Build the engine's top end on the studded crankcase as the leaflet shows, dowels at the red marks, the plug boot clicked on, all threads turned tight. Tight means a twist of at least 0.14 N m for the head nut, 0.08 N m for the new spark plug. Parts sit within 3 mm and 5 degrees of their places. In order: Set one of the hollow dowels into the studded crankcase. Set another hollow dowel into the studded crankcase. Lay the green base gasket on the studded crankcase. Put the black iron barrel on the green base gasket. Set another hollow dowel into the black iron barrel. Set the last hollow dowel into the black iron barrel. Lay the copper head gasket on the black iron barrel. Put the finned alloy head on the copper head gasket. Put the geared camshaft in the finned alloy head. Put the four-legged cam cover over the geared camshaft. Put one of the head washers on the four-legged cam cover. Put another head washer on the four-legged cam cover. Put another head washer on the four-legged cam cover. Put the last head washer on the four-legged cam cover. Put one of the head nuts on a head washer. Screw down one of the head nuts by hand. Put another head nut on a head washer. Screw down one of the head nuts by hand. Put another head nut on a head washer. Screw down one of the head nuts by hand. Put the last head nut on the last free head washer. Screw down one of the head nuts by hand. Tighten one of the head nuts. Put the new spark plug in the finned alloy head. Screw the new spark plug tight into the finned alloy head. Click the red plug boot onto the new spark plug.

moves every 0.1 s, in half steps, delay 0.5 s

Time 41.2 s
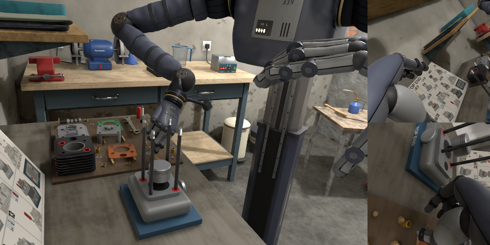C522 R487591435453588497506500400013t515527624i515566625m506543574r491540565l479539559e452514509 L536523323449576540560565453096t515512623i521394624m504394625r487393622l472396602e615520352

hold
R502502501500508500500
R504506499500518500500
R508512500500530500500
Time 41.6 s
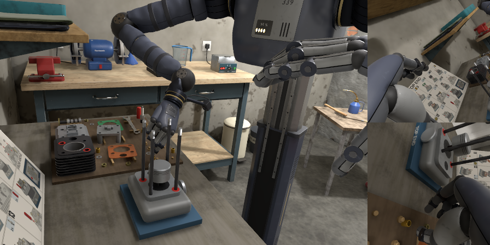C522 R487591435454589497506500400013t515527624i515566625m506543574r491540565l479539559e452514509 L536523323449576540560565453096t515512623i521394624m504394625r487393622l472396602e615520352

R510516501500540500500
R512518502500544500500
R510516501499540502500e524544457
R508512500501530503500
R504508499502520501500
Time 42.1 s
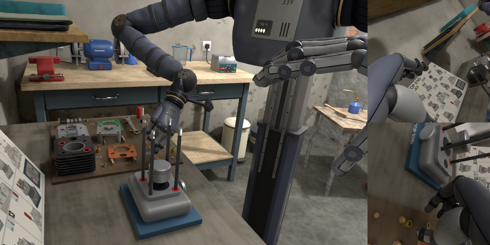C522 R487592435453589500500500400013t515527624i515566625m506543574r491540565l479539559e453516507 L536523323449576540560564453096t515512623i521394624m504394625r487393622l472396602e615520352

R502502501500510500500
hold
hold
R500500500500500500500
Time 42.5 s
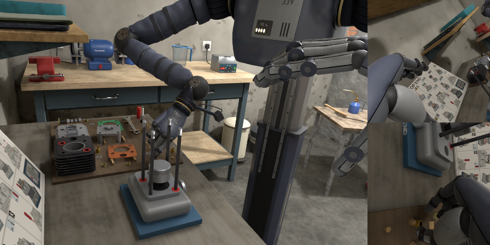C522 R490595435456589513470499405013t515527624i515566625m506543574r491540565l479539559e457526500 L536523323449576540560565453096t515512623i521394624m504394625r487393622l472396602e615520352

R500500500500502500500
R502502501500510500500
R503502503500520500500
R503500503500524500500
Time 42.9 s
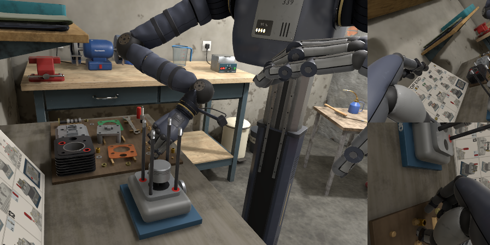C522 R490596436457588518461500408013t515527624i515566625m506543574r491540565l479539559e459529497 L536523323449576540560565453096t515512623i521394624m504394625r487393622l472396602e615520352

R505500504500520500500
R503500503500512500500
hold
hold
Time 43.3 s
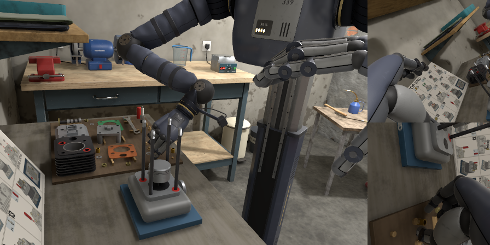C522 R491596436458588519458500409013t515527624i515566625m506543574r491540565l479539559e460530496 L536523323449576540560565453096t515512623i521394624m504394625r487393622l472396602e615520352

R491504501
R483506501
R479510502
R478512504
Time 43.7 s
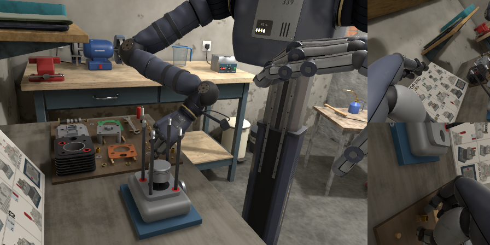C522 R491596437461589525446500416013t515527624i515566625m506543574r491540565l479539559e462533495 L536523323449576540560565453096t515512623i521394624m504394625r487393622l472396602e615520352

R480512502502500501500
R487510502
R494504500
R497502501e497494497
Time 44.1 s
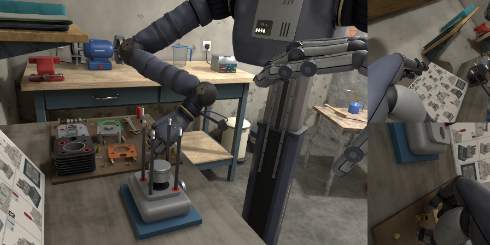C522 R490597437461588525445500416013t515527624i515566625m506543574r491540565l479539559e462533496 L536523323449576540560565453096t515512623i521394624m504394625r487393622l472396602e615520352

Rt500504500i500496500
Rt500505500
Rt500505500i500495500
Rt501504500i501495500
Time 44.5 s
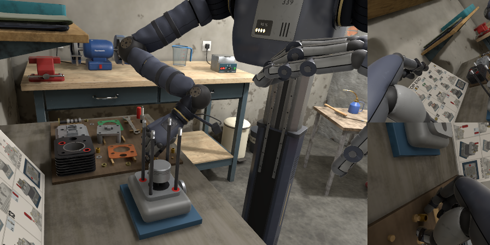C522 R486599437461588526445500416013t515527624i515566625m506543574r491540565l479539559e461532498 L536523323449576540560565453096t515512623i521394624m504394625r487393622l472396602e615520352

Rt501504500i501494500
Rt500504500i501493500
Rt500504500i501492499
R501504503t500504500i501492499
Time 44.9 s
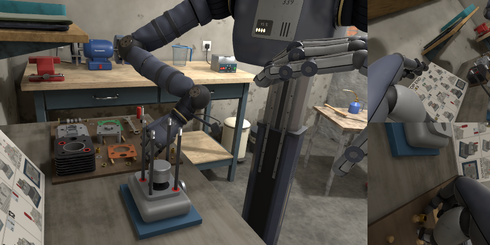C522 R485600437461588526445500416009t515530624i515564626m506543574r491540565l479539559e460531497 L536523323449576540560565453096t515512623i521394624m504394625r487393622l472396602e615520352

Rt500504500i501492499
Rt500504500
Rt500504500
Rt500502499i501494498
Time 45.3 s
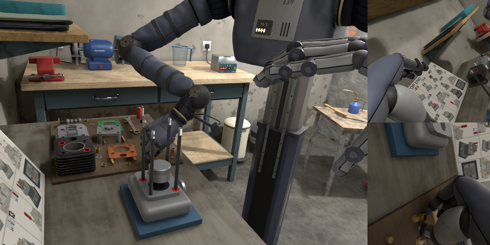C522 R485599437460588526445500416002t515535624i515561626m506543574r491540565l479539559e460531497 L536523323449576540560565453096t515512623i521394624m504394625r487393622l472396602e615520352

Rt501507498i502489497m500500498r499500499l500500499
Rt501510496i503486495m500500497r500500497l501500497
Rm500500497r500500497
Ri502488496m500500497r500500497
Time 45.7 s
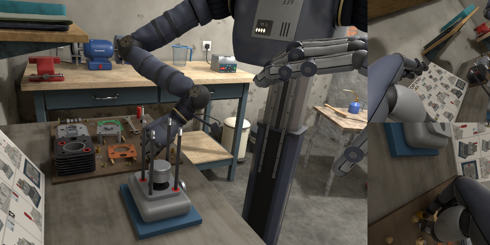C522 R485599437460588526445500416000t515539624i516555626m506543574r491540565l479539559e460531497 L536523323449576540560565453096t515512623i521394624m504394625r487393622l472396602e615520352

Rm500500497r500500497l500500497
Rm500500497
Rm500500497r500500497
Rl500500498
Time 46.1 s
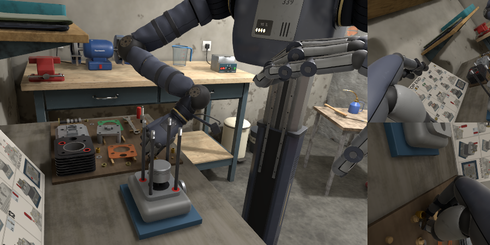C522 R485599437460588526445500416000t515541624i517552626m506544573r490540564l479539558e460531497 L536523323449576540560565453096t515512623i521394624m504394625r487393622l472396602e615520352

Rt500504498i500495498m500500501r499500500l501500500
Rt500494500i499507500m500500504r500500504l500500503
Rt500487500i498515500m500500506
Ri498519500m500500505r500499503l500499503
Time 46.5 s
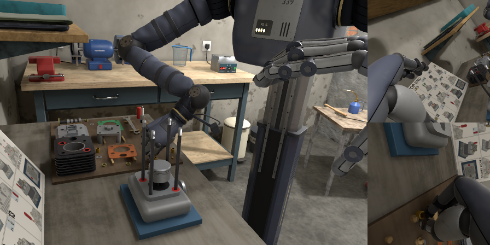C522 R485599437460588526445500416000t515541624i518551626m506544569r490540561l479539555e460531497 L536523323449576540560565453096t515512623i521394624m504394625r487393622l472396602e615520352

Ri498516499m500500502r500500502l500500502
Ri498511499m500500501r500500502
Ri499507500m500500501l500500502
Rt500498501i500499501r500500502
Ri500496501r500501501l500500501
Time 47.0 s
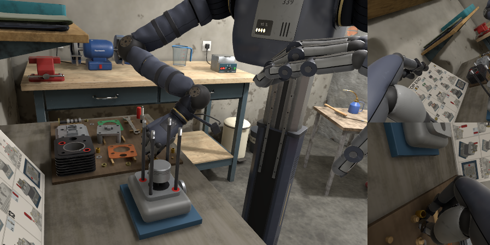C522 R485599437460588526445500416000t515538624i517553626m506543570r490540561l479539555e460531497 L536523323449576540560565453096t515512623i521394624m504394625r487393622l472396602e615520352

Ri500494501
Rt501503500i501497500
Rt501508498i501493498m500500498r500500498l501501498
R499500502t501507498m500500497r500500497
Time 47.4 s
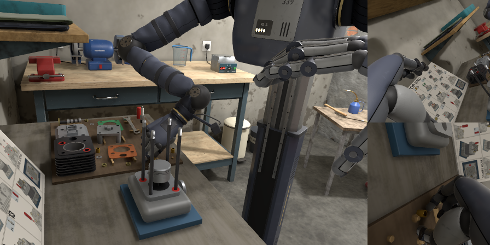C522 R485600437461588526445500416014t515528624i515570624m506543574r490539564l478539558e460531497 L536523323449576540560565453096t515512623i521394624m504394625r487393622l472396602e615520352

R501488503498498499500t501503499i501497499m500500497l501501497
R502472501497494497500t500494501i500503501m500500502r500500502l500500502
R503468503495484490500m500500502r499500502l500500502
R508472509492476485500i499502501m500500502
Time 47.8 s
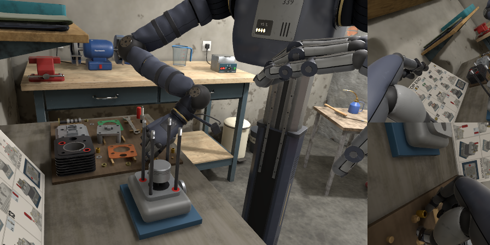C522 R485600437461588526445500416013t515528625i515569626m506543574r491540566l478539559e460531497 L536523323449576540560565453096t515512623i521394624m504394625r487393622l472396602e615520352

R517480518490468478500m500500501r500500501l500500501
R525486527489460474500r500500501
R530486537491456470500
R536484547493454469500e492428594
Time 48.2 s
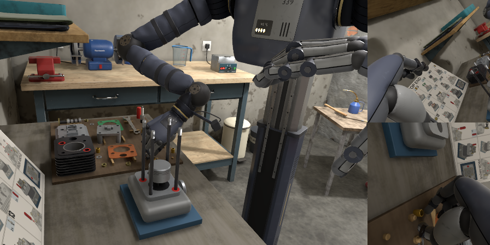C522 R485597437461589524447500415006t515532623i516564624m506543572r491540563l479540557e459530498 L536523323449576540560565453096t515512623i521394624m504394625r487393622l472396602e615520352

R540484552496456467500e500430586
R540486554497460470500e508438576
R536496547499468477500e509458557
R529510536502476482500
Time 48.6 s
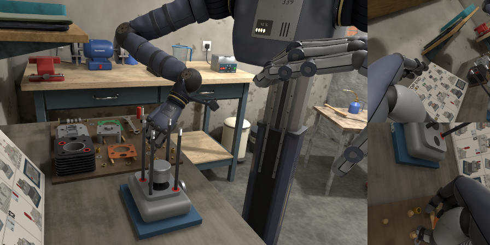C522 R489592440471595510468500405012t515528624i515567625m507543574r490540566l479539559e455520512 L536523323449576540560565453096t515512623i521394624m504394625r487393622l472396602e615520352

R516524522501486490500
R506528508
R502520501501500498500
hold
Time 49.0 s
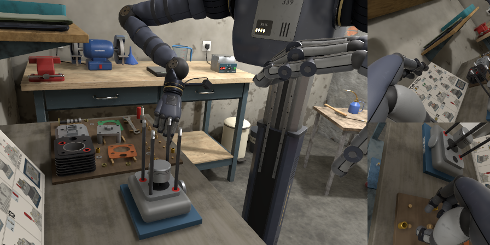C522 R498589451491600500501500400012t515527624i515567625m507543574r490540566l479539560e455506531 L536523323449576540560565453096t515512623i521394624m504394625r487393622l472396602e615520352

hold
hold
R495506496
R490514493
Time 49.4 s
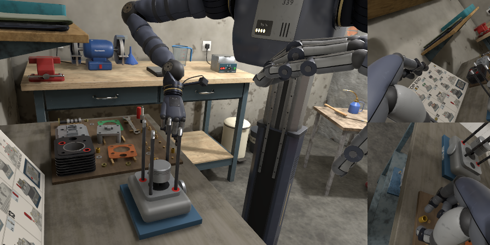C522 R503593456499600500512500401012t515527624i515567625m507543574r490540566l479539560e456505534 L536523323449576540560565453096t515512623i521394624m504394625r487393622l472396602e615520352

R487518489
R488518490
R492516491
R496514492
R497508497
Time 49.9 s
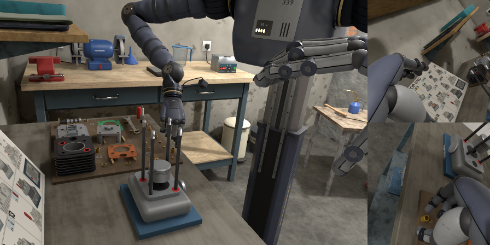C522 R503595455500600500512500401012t515527624i515567625m507543574r490540566l479539560e456505534 L536523323449576540560565453096t515512623i521394624m504394625r487393622l472396602e615520352

R498502499
hold
Rt500504500i500496500
hold
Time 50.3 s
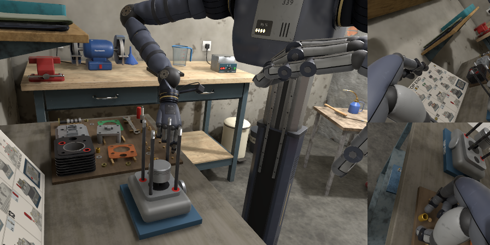C522 R500598453500600500512500401012t515527624i515567625m507543574r490540566l479539560e455507531 L536523323449576540560565453096t515512623i521394624m504394625r487393622l472396602e615520352

Rt500504500i500495500
Rt500504500i501495500
Ri501495500
Rt500503500i501494500
Rt500504500i501494500
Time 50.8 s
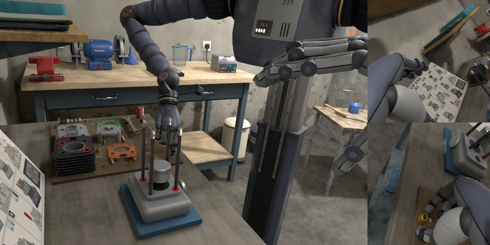C522 R500599453500600500512500401012t515528624i515566625m507543574r490540566l479539560e455508531 L536523323449576540560565453096t515512623i521394624m504394625r487393622l472396602e615520352

Ri501494500
Rt499500500i500496499
Rt500504498i501493497m500500499r500500499l500500499
Rt501509497i502489496m500500497r500500497l500500497
